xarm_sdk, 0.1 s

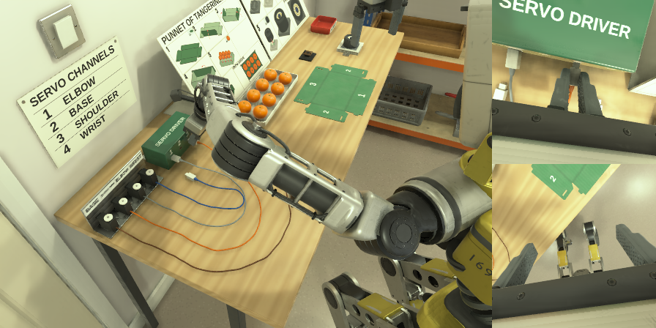R 457 -68 280, 0 0 -100, 0 -100 0, 110. L 578 403 41, 34 25 -91, 59 -81 0, 13. Base. Camera -167 590 711, 63 -29 -72, -45 -89 -4
right.set_servo_cartesian([456.8, -67.7, 279.8, -180.0, 0.0, 0.0])
right.set_gripper_position(850)
left.set_servo_cartesian([578.3, 403.2, 41.4, -179.7, -24.8, 36.2])
left.set_gripper_position(99)
base.move(0.0, 0.0, 0.0)

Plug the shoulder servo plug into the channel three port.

right.set_servo_cartesian([457.2, -67.4, 279.6, -180.0, 0.0, 0.0])
left.set_servo_cartesian([585.4, 408.4, 41.4, -179.7, -25.0, 36.2])
left.set_gripper_position(0)
